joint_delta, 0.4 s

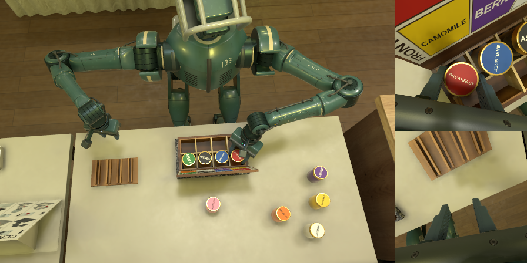R joints 136 90 -117 126 -78 105 -130, 308 -378 914, 0 0 -100, -22 -98 0, 40. L joints 109 45 -106 127 86 -65 42, 400 100 860, 26 -23 -94, -66 -75 0, 51. Torso joints 259. Base. Camera 698 -67 1929, -36 2 -93, 5 100 0

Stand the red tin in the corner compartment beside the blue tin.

L501496499499500496502515 B500500500
